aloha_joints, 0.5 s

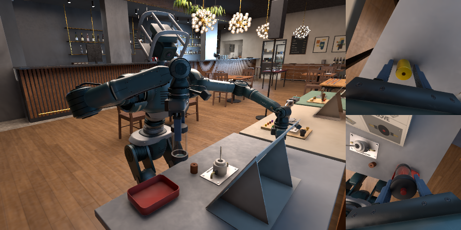R joints 98 59 -77 110 -79 107 -160, 410 -267 274, 0 0 -100, 54 -84 0, 55. L joints 79 53 -99 67 -89 71 -143, 532 407 16, 1 0 -100, 37 -93 0, 52. Torso joints 403. Base. Camera 812 -697 512, -68 68 -29, 71 70 -2
[1.387, 0.917, -1.723, 1.175, -1.560, 1.248, -2.495, 0.48, 1.712, 1.028, -1.337, 1.921, -1.373, 1.872, -2.785, 0.50, 0.403, 0.000, 0.000, 0.000]

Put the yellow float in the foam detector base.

[1.387, 0.916, -1.722, 1.175, -1.561, 1.248, -2.494, 0.25, 1.713, 1.028, -1.337, 1.921, -1.372, 1.873, -2.784, 0.41, 0.403, 0.000, 0.000, 0.000]
